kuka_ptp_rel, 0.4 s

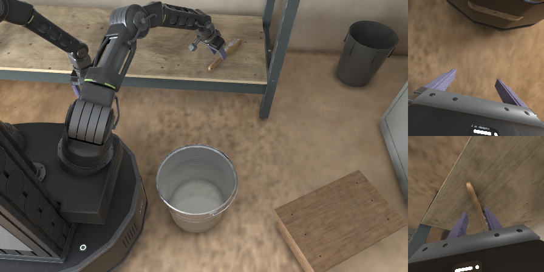R joints -1 60 -52 65 32 31 -6, 684 -536 309, 39 -30 -87, 61 79 0, 46. L joints -34 56 -13 103 -14 32 38, 461 -10 212, 0 0 -100, 0 100 0, 110. Torso joints 10. Camera -469 -527 1219, 60 3 -80, 6 -100 2

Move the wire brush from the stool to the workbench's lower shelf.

R: PTP_REL {A1 7.83, A2 6.51, A3 4.19, A4 -12.81, A5 0.49, A6 2.21, A7 -2.84}
